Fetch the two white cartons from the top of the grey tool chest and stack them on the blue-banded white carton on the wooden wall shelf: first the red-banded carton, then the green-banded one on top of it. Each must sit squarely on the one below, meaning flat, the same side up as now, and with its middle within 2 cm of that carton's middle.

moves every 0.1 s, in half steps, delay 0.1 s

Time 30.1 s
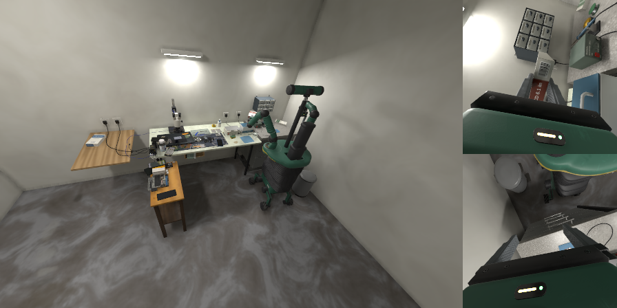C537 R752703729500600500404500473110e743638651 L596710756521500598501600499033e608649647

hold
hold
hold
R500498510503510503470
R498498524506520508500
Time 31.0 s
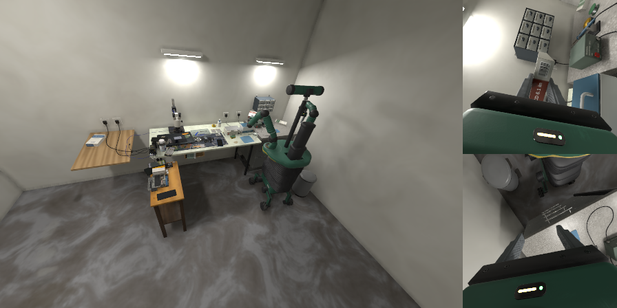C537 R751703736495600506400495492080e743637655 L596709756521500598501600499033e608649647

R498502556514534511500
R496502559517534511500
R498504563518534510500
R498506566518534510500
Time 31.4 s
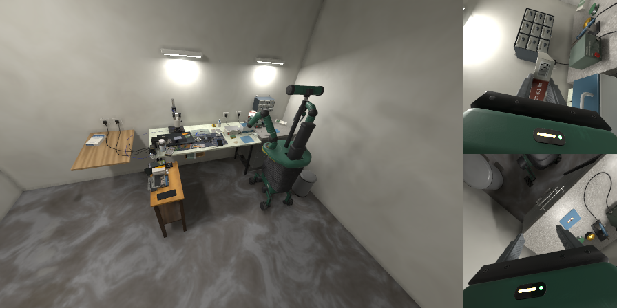C537 R750704748490598517402487516080e743637660 L596709756521500598501600499033e608649647

R497506570520534511500
R497506573520532511500
R497508576520532511500
R498510578521532512500
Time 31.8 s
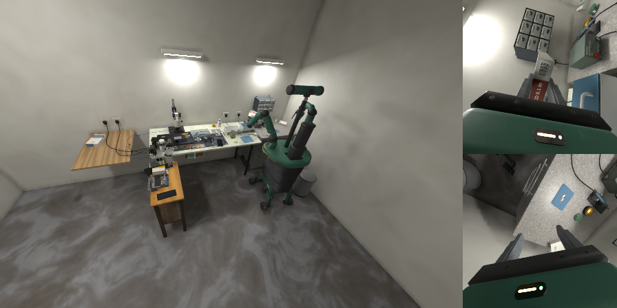C537 R749706763489594531410477537080e742638665 L596709756521500598501600499033e608649647

R498510581522532511500
R498510584524530512500
R497512588527528512500
R499514592527528512500
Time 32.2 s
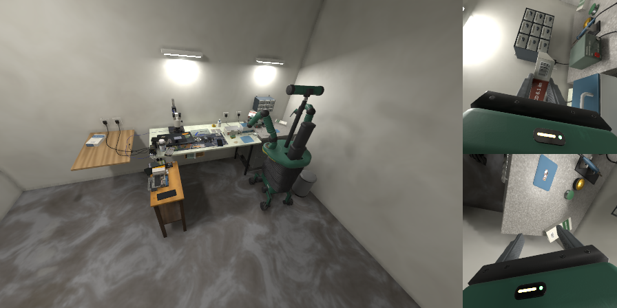C537 R748709780490588547423464553080e742638672 L596709756521500598501600499033e608649647

R498516597525528513500
R497518598527526514500
R497520601529524516500
R496520603530522517500
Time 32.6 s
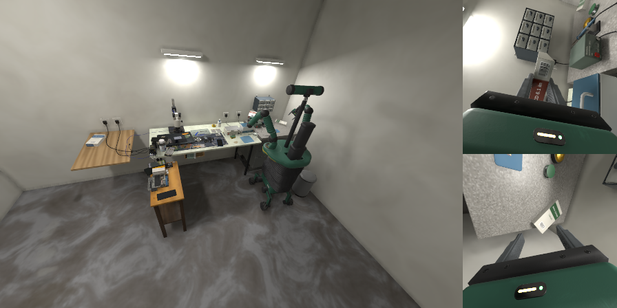C537 R748713801493578563439447559080e741641683 L596709756521500598501600499033e608649647

R494522604532520518500
R493526606530518520500
R494530604531516523500
R493532600529514524500
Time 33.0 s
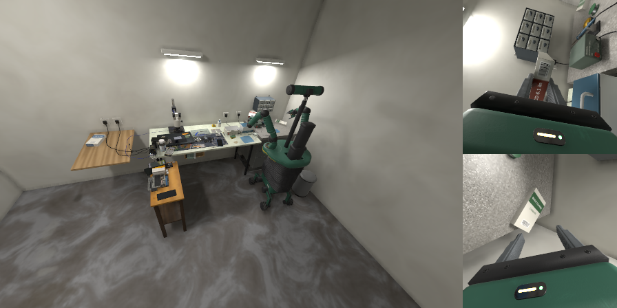C537 R746718823494563577456429555080e742648697 L596709756521500598501600499033e608649647

R495532594528510526500
R493530590528508529500
R495524584529506531500
R493524577526500532500
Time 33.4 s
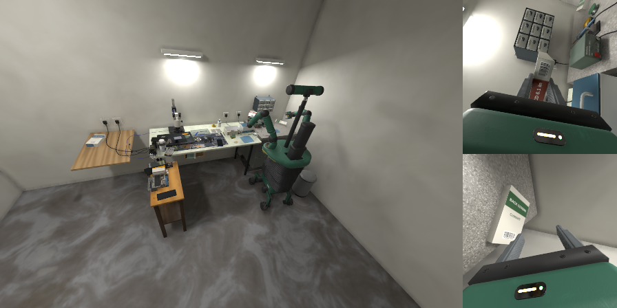C537 R744727843491547588474414543080e761663713 L596709756521500598501600499033e608649647

R491532568515486526500
R489542558506474518500
R484542541502470510500
R487534523502474507500
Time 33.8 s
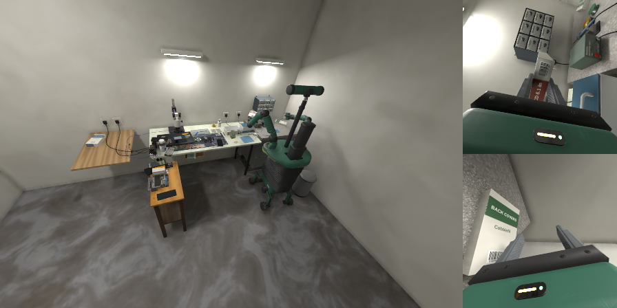C537 R743735858477536591488407534080e774687723 L596709756521500598500600499033e608649647

R489516507502484504500
R496502499
hold
hold
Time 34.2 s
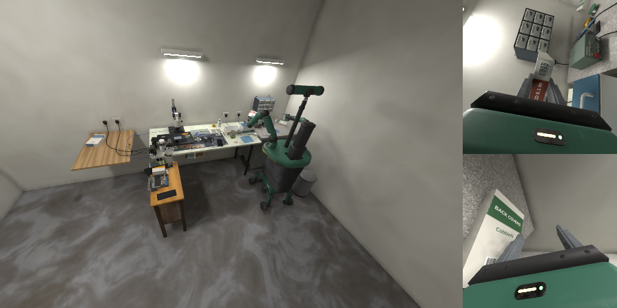C537 R741741862466534587488406532080e774697727 L596709757521500598500600499033e608649647

hold
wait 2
R498494496
R498492496
hold
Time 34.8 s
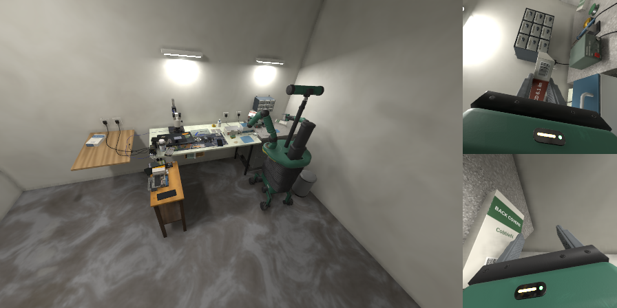C537 R741740862466534588487406532080e774697726 L596709756521500598501600499033e608649647

hold
R500496497
hold
R498504496
R489524494
R486542491
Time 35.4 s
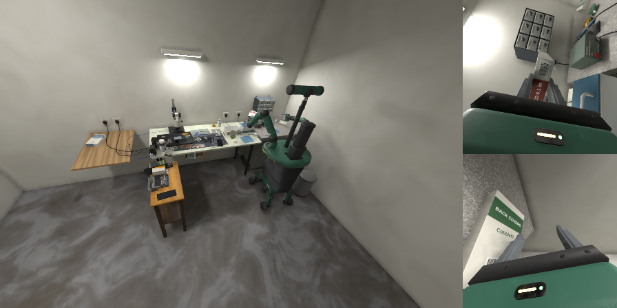C537 R740741861466534588487406532080e774697726 L596709756521500598501600500033e608649647

R489544494
R499532489497502500500
R510514475496510499500
R522512458490520497500
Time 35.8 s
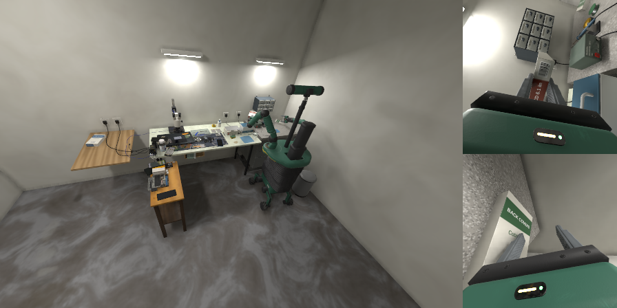C537 R739748860467534588488406532077e776702727 L596709756521500598500600500033e608649647

R530514445484528497500
R536514434480532496500
R543514426480534496500
R544516428478536498500e466412475
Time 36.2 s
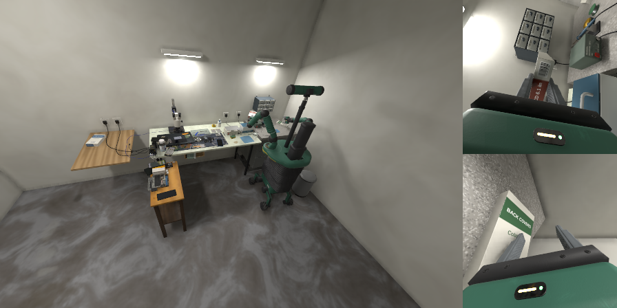C537 R744748850483542589492409541077e780689721 L596709756521500598501600500033e608649647

R547516427480536499500e458418476
R547516427479536501500e458430476
R551516425479538501500
R549516424479538503500
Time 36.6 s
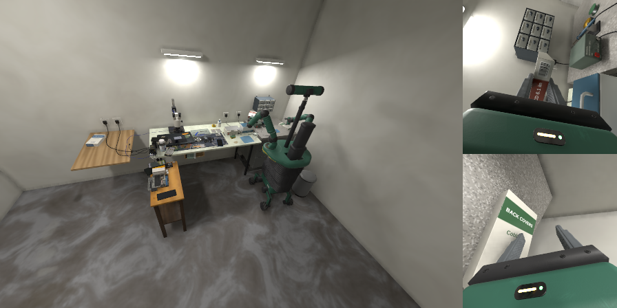C537 R754749833508555583505416554077e773672715 L596709756521500598501600500033e608649647

R551518423479536503500
R552518421481536505500
R550518420479538506500
R552518421481538508500
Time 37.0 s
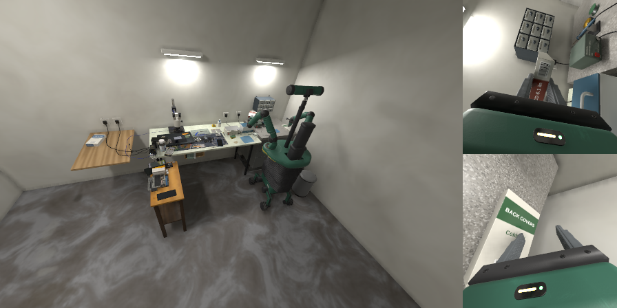C537 R764750817526565572522424561077e767662709 L596709756521500598501600500033e608649647

R549518421482536509500
R548518426482532509500e505486481
R540516439485528509500e509492486
R530516457491520505500
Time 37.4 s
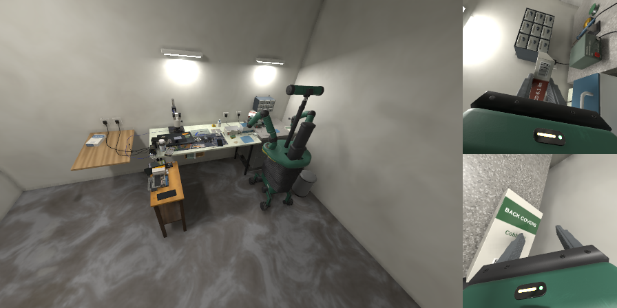C537 R773751802537574556541433562078e766656703 L596709756521500598501600500033e608649647

R516514477
R509512492499504502500
hold
hold
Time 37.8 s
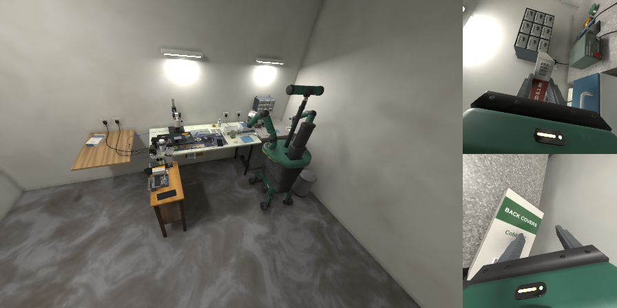C537 R775752798538576552546436561077e766655701 L596709756521500598501600500033e608649647

R510512485500494500500
R513512472500486500500
R515512466498482499500
R514508470500484500500
